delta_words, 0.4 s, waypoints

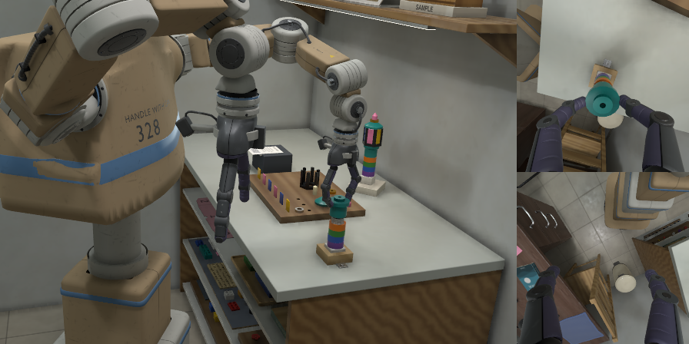R -20 347 796, 0 100 0, 20 0 98, 126, tips 0 -74 146, 0 74 147. L 225 540 1341, 0 100 0, 78 0 62, 45, tips 0 31 145, 0 -31 146. Base. Camera 701, 2 34 94, 100 -5 0

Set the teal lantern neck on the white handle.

R right 0 tipaway 0 L right 1 down 7 near 1 close 15t500472490i500539484 B500500500
